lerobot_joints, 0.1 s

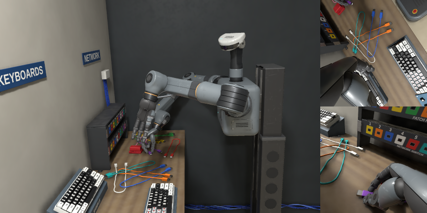R joints 71 71 -94 104 -105 19 -127, 523 -94 15, -11 40 -91, 98 22 -2, 1, tips 24 34 126, 25 59 125, 6 44 75, -13 40 67. L joints 79 102 -62 134 88 -90 -29, 470 362 290, 14 79 -60, -36 61 71, 96, tips 17 13 122, 29 -106 123, 6 -107 125, -18 -107 121. Torso joints 605. Base. Camera 292 1435 674, 10 -96 -25, -99 -9 -5
{"right_j1.pos": 70.8, "right_j2.pos": 71.4, "right_j3.pos": -93.5, "right_j4.pos": 103.8, "right_j5.pos": -105.1, "right_j6.pos": 19.1, "right_j7.pos": -127.3, "right_grip.pos": 1, "right_thumb_x.pos": 24.2, "right_thumb_y.pos": 34.2, "right_thumb_z.pos": 125.6, "right_index_x.pos": 24.6, "right_index_y.pos": 59.3, "right_index_z.pos": 124.6, "right_middle_x.pos": 5.6, "right_middle_y.pos": 43.9, "right_middle_z.pos": 74.9, "right_ring_x.pos": -13.1, "right_ring_y.pos": 40.4, "right_ring_z.pos": 67.0, "left_j1.pos": 79.2, "left_j2.pos": 102.1, "left_j3.pos": -61.8, "left_j4.pos": 134.0, "left_j5.pos": 87.7, "left_j6.pos": -89.8, "left_j7.pos": -29.2, "left_grip.pos": 100, "left_thumb_x.pos": 16.9, "left_thumb_y.pos": 12.7, "left_thumb_z.pos": 121.9, "left_index_x.pos": 29.1, "left_index_y.pos": -106.0, "left_index_z.pos": 123.5, "left_middle_x.pos": 5.6, "left_middle_y.pos": -107.0, "left_middle_z.pos": 124.6, "left_ring_x.pos": -18.0, "left_ring_y.pos": -107.0, "left_ring_z.pos": 121.0, "t1.pos": 604.6, "forward.pos": 0.0, "left.pos": 0.0, "turn_left.pos": 0.0}

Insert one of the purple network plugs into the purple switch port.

{"right_j1.pos": 70.8, "right_j2.pos": 71.3, "right_j3.pos": -93.5, "right_j4.pos": 103.6, "right_j5.pos": -105.3, "right_j6.pos": 19.1, "right_j7.pos": -127.2, "right_grip.pos": 0, "right_thumb_x.pos": 24.7, "right_thumb_y.pos": 61.6, "right_thumb_z.pos": 114.9, "right_index_x.pos": 22.5, "right_index_y.pos": 40.6, "right_index_z.pos": 116.3, "right_middle_x.pos": 5.6, "right_middle_y.pos": 44.2, "right_middle_z.pos": 75.1, "right_ring_x.pos": -13.0, "right_ring_y.pos": 40.6, "right_ring_z.pos": 67.0, "left_j1.pos": 79.2, "left_j2.pos": 102.1, "left_j3.pos": -61.9, "left_j4.pos": 133.9, "left_j5.pos": 87.7, "left_j6.pos": -89.9, "left_j7.pos": -29.2, "left_grip.pos": 100, "left_thumb_x.pos": 16.9, "left_thumb_y.pos": 12.7, "left_thumb_z.pos": 121.9, "left_index_x.pos": 29.1, "left_index_y.pos": -106.0, "left_index_z.pos": 123.5, "left_middle_x.pos": 5.6, "left_middle_y.pos": -107.0, "left_middle_z.pos": 124.6, "left_ring_x.pos": -18.0, "left_ring_y.pos": -107.0, "left_ring_z.pos": 121.0, "t1.pos": 604.5, "forward.pos": 0.0, "left.pos": 0.0, "turn_left.pos": 0.0}
